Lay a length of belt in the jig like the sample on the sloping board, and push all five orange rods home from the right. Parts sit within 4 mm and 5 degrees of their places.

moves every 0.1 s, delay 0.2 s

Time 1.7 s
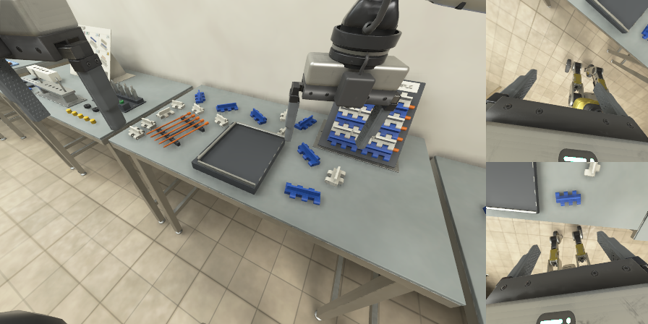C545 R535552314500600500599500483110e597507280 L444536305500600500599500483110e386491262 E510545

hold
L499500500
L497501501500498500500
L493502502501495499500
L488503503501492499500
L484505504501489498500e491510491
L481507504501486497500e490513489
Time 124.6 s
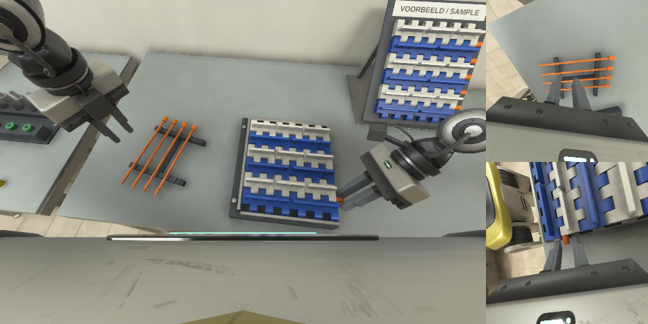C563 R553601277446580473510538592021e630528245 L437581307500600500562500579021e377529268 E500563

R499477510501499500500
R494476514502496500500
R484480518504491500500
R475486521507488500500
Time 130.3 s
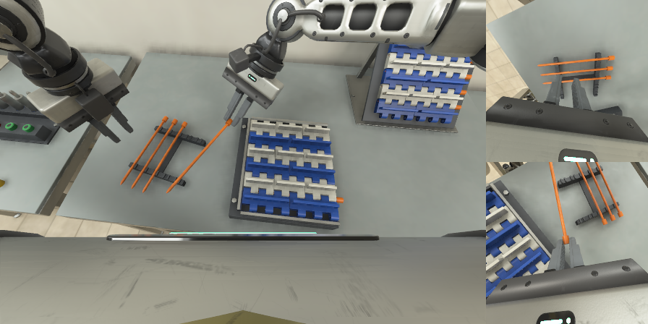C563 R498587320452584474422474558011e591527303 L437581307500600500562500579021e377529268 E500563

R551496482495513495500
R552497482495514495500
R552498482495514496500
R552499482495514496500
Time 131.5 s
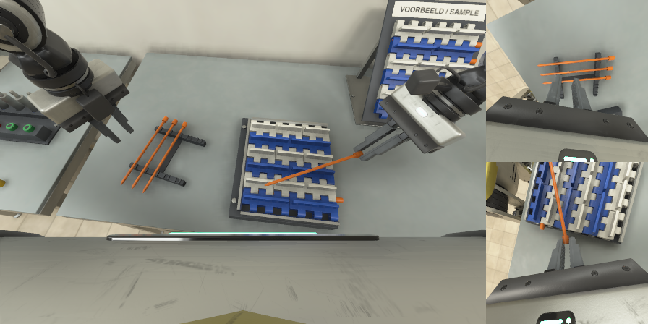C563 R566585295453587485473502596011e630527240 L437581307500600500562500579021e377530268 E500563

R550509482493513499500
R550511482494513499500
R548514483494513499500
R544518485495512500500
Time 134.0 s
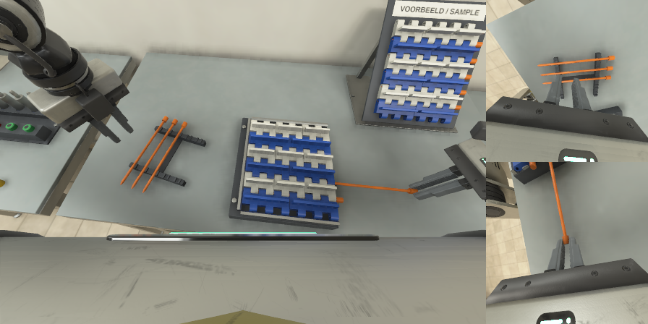C563 R591600283449585488510520598011e629529223 L437581307500600500562500579021e377528268 E500563

R457499505
R458499505
R460499504
R464500504
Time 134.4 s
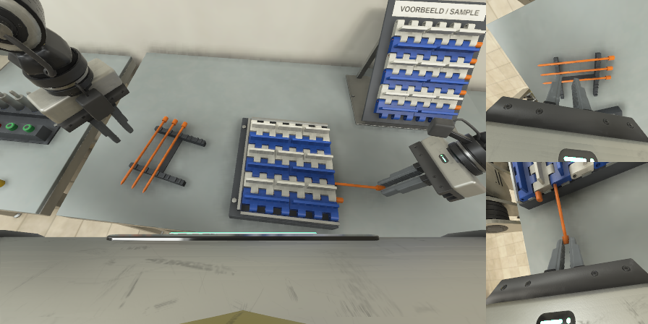C563 R573600285450586488510520598011e630529231 L437581307500600500562500579021e377528268 E500563

R470500504
R478500503
R484500502
R489499501
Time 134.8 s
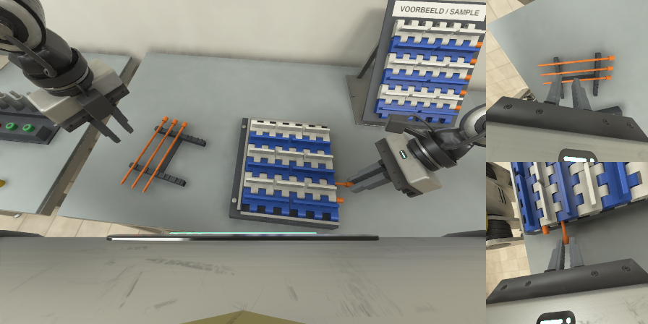C563 R558600286450586488510520598011e630528242 L437581307500600500562500579021e377528268 E500563

R493499501
R497500500
hold
hold
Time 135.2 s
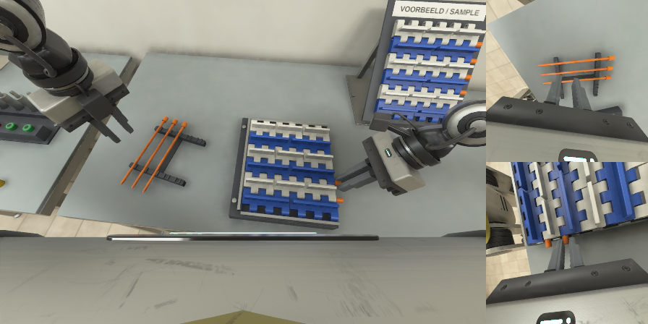C563 R554600287449585488510520598011e630528246 L437581307500600500562500579021e377528268 E500563

R500500500500500500510
hold
hold
hold
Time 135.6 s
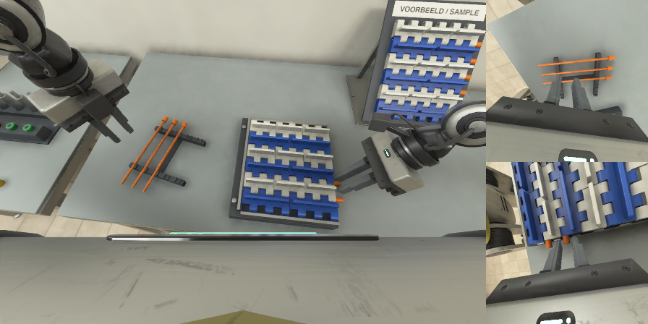C563 R554600287449585488510519598020e630528246 L437581307500600500562500579021e377528268 E500563

R500497501
R500491502
R499484503501499500500
R497477506501498500500
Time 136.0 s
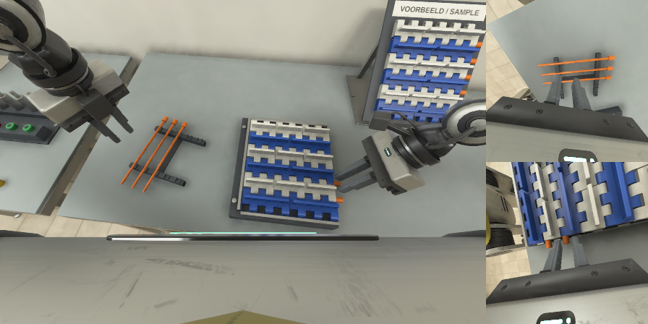C563 R554598287449586488510519598021e630528245 L437581307500600500562500579021e377528268 E500563

R489477510502495500500
R477481515504489500500
R468486519506485500500
R463491520507484501500e483489553
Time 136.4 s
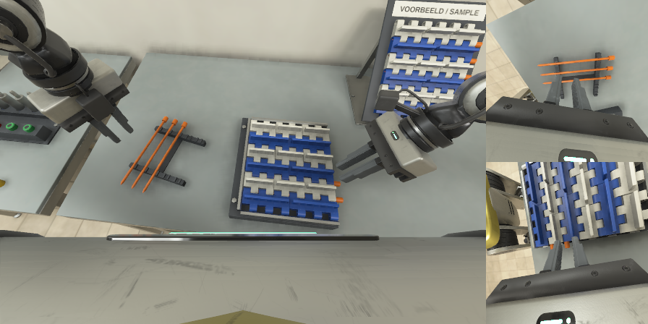C563 R548589292451586487501515599021e628526252 L437581307500600500562500579021e376528268 E500563

R461494520507483502500
R462495520507483502500
R461496520508483502500
R461498519508483503500
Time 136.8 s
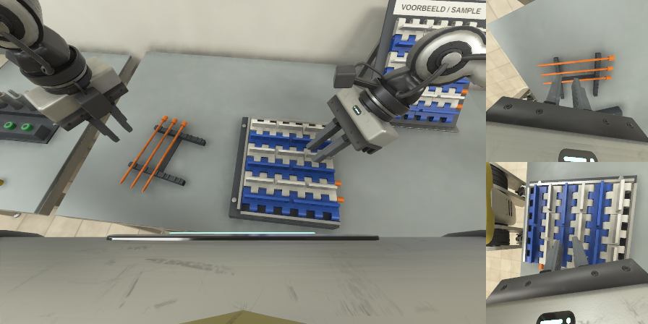C563 R532585300453587484476505597021e619521276 L437580307500600500562500579021e377528268 E500563

R461499519507484503500
R461500519507484503500
R461501519507483504500
R461501519506483505500
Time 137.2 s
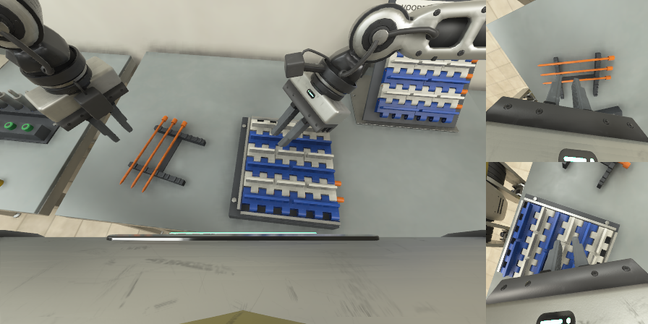C563 R514585309454587481451493587021e605521293 L437580307500600500562500579021e377528268 E500563

R460502519506483505500
R460504519506483505500
R460505518505483505500
R459505519505484506500
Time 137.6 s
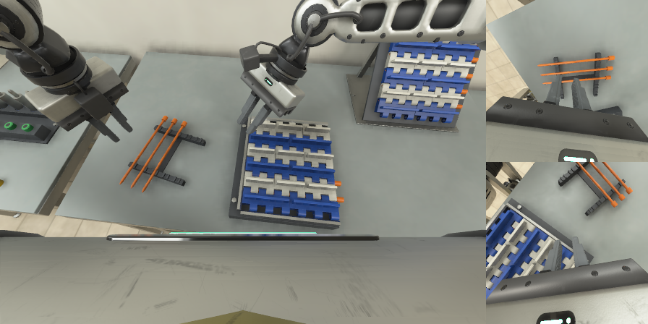C563 R496586317454585476431482570021e588526304 L437580307500600500562500579021e377528268 E500563

R458507519505484506500
R458509519504483506500
R459512519504484507500
R460515518504485507500
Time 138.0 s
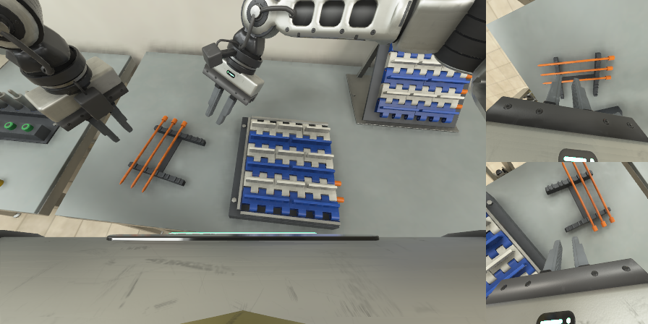C563 R478589325453583469417471549021e567533311 L437580307500600500562500579021e377528268 E500563

R467518515503488505500
R476518511502492503500
R486514507501496502500
R494508504
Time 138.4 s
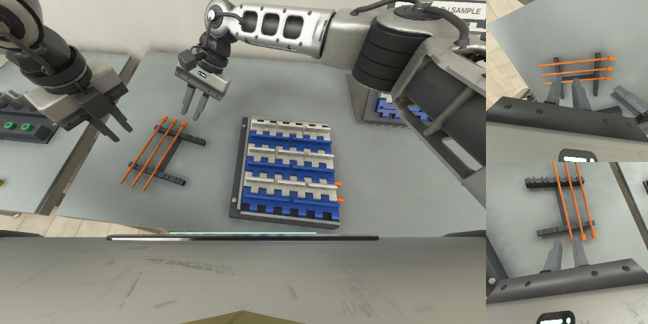C563 R463596331453580463412463531021e546540310 L437580307500600500562500579021e377528268 E500563

R499504502
hold
R500500500
hold
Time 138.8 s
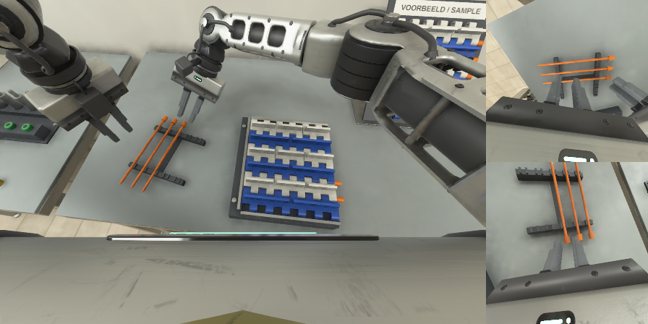C563 R461598332453580463412462530021e543542309 L437580307500600500562500579021e377528268 E500563

hold
R498505500501500499500
R497510500
R496512500
R497510501
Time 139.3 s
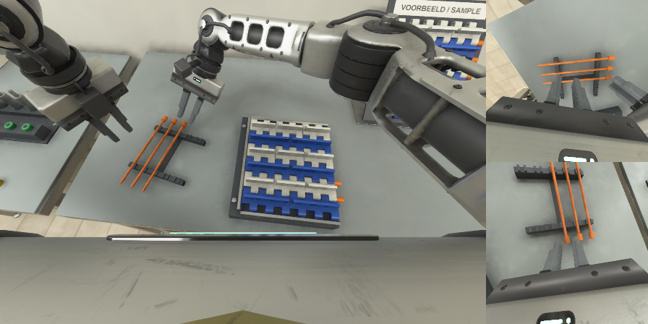C563 R460600332453581464412463530021e542542309 L437580307500600500562500579021e377528268 E500563

R497507501
R498505501
R499503501
hold
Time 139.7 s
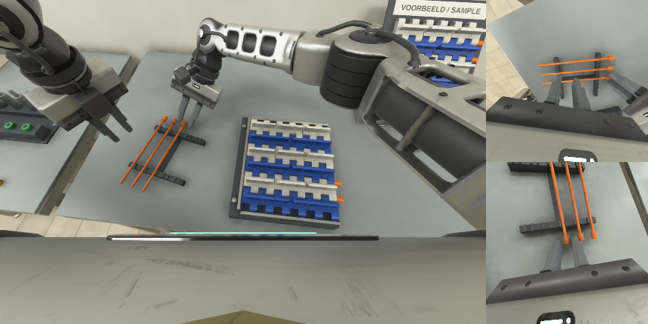C563 R459604333453581464412463530021e539544308 L437580307500600500562500579021e377528268 E500563

hold
R500500499500500500488
hold
R500500500
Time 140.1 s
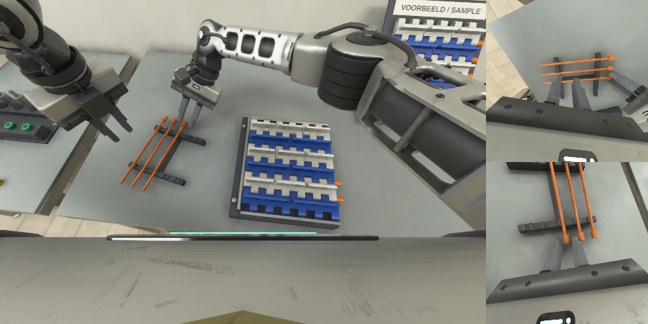C563 R459604333453581464412463530011e539544308 L437580307500600500562500579021e377528268 E500563

hold
R500499500500500500497
R500494500
R502488500500501500500
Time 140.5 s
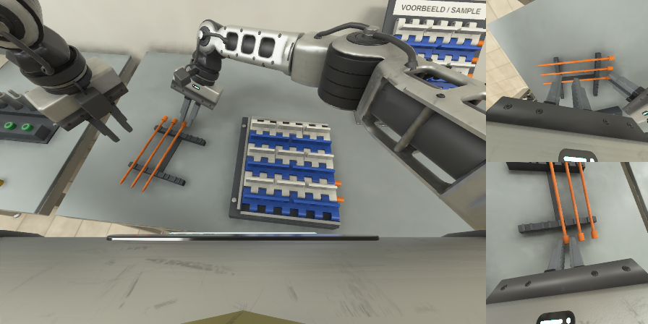C563 R459604333453581464412463530010e539544308 L437580307500600500562500579021e377528268 E500563

R512482497500503499500
R524479494499506498500
R536480491499509498500
R544483488498512497500
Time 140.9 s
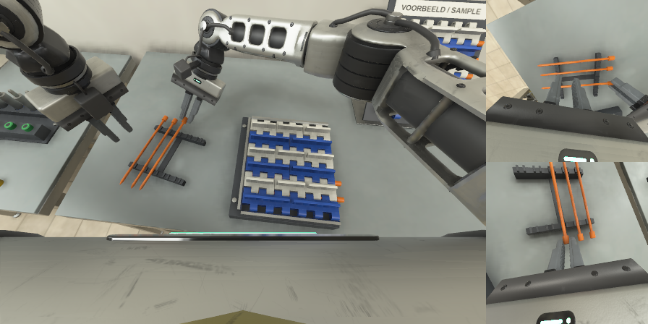C563 R464597331453581466413464534011e549540310 L437580307500600500562500579021e377528268 E500563

R548486485498512497500e560480496
R548489485498512497500e557483490
R549491485497513497500e553485486
R549493486497513497500e552488481
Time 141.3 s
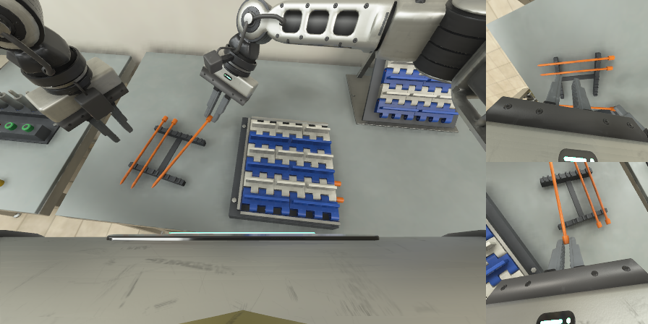C563 R485591326451583473420469551011e575533309 L437581307500600500562500579021e377528268 E500563

R549494486497512497500e549491477
R550495485497512497500e545490474
R550495485497513497500
R549496486497513497500
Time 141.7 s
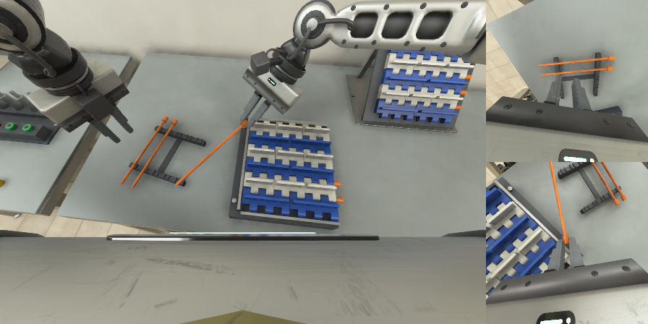C563 R507588319450584480430474567011e598528299 L437581307500600500562500579021e377528268 E500563

R549497486497512498500
R550498486496512498500
R550498486496513498500
R550499485497513498500
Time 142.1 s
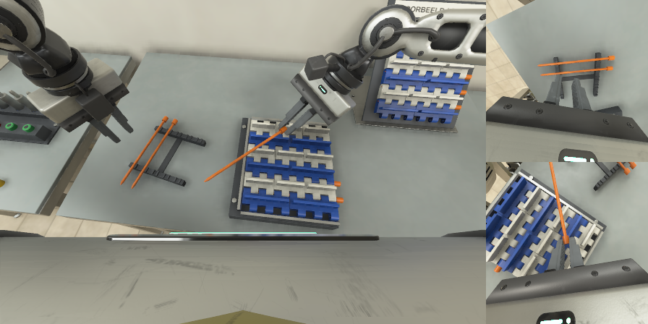C563 R529586313449585487445480581011e616526281 L437581307500600500562500579021e377528268 E500563

R550500485497512498500
R549500486496512498500
R549500486496513498500
R550501486496513498500
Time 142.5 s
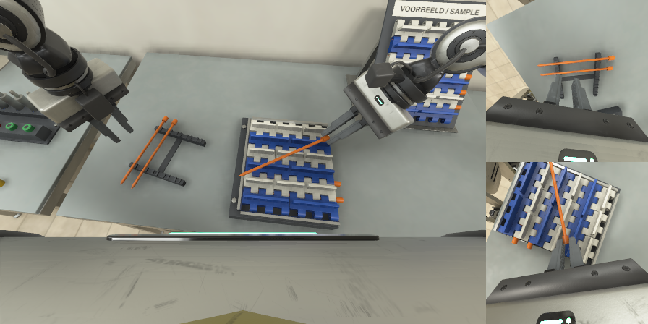C563 R551586307449586493461485591011e627526259 L437581307500600500562500579021e377528268 E500563

R550502485496513499500
R550504486496513499500
R549505486496512499500
R549506486496512499500e497503463
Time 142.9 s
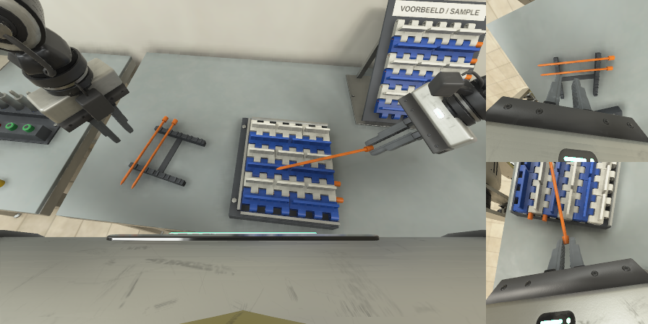C563 R573587300450586498481491598011e630527237 L437581307500600500562500579021e377528268 E500563

R549508486496513499500e495505466
R548510486496513500500
R544514487497511500500
R538518489497510499500
